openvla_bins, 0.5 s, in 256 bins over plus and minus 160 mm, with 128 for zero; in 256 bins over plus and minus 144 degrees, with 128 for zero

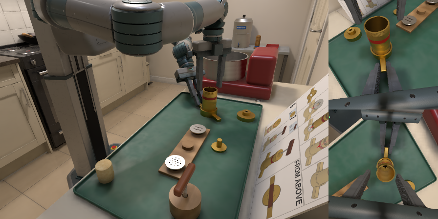R 172 -91 749, 5 88 47, 95 -18 25, 72. L 157 -30 859, 30 93 -22, -92 22 -32, 18. Base. Camera 1210, -4 -88 -47

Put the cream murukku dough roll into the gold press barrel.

51 166 64 127 110 118 143 128 128 128 128 128 128 0 128 128 128
